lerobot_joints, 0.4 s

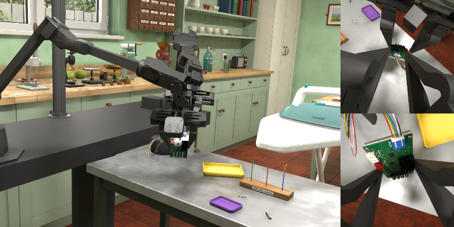R joints 34 39 68 22 70 89, 469 -115 96, -13 33 -94, 89 46 3, 49. L joints 51 38 67 18 30 156, 458 -65 157, 33 -64 -69, -89 -46 0, 24. Camera 1019 -964 391, -56 81 -20, 82 58 5
{"right_j1.pos": 33.5, "right_j2.pos": 39.3, "right_j3.pos": 67.8, "right_j4.pos": 21.6, "right_j5.pos": 70.2, "right_j6.pos": 88.7, "right_grip.pos": 75, "left_j1.pos": 50.7, "left_j2.pos": 38.5, "left_j3.pos": 67.1, "left_j4.pos": 17.8, "left_j5.pos": 29.8, "left_j6.pos": 156.1, "left_grip.pos": 37}

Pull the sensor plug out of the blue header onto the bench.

{"right_j1.pos": 33.5, "right_j2.pos": 39.3, "right_j3.pos": 67.8, "right_j4.pos": 21.6, "right_j5.pos": 70.2, "right_j6.pos": 88.7, "right_grip.pos": 59, "left_j1.pos": 51.3, "left_j2.pos": 41.2, "left_j3.pos": 65.5, "left_j4.pos": 17.7, "left_j5.pos": 28.3, "left_j6.pos": 155.2, "left_grip.pos": 37}
